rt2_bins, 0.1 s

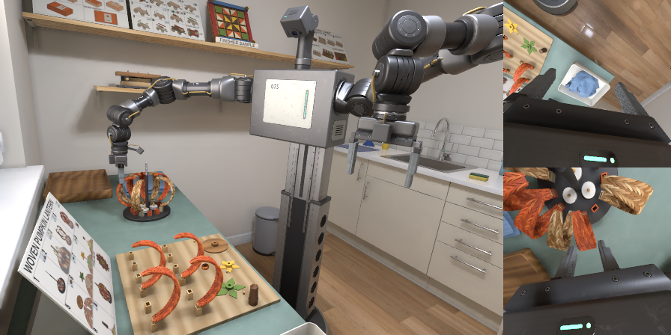R 466 -624 178, 0 0 -100, 40 92 0, 40. L 432 429 443, 0 0 -100, 0 100 0, 110. Base. Camera 1082 578 598, -77 -59 -25, -62 78 7

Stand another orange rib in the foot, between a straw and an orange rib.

0 130 138 139 128 128 141 132 128 128 128 128 128 128 0 128 128 128
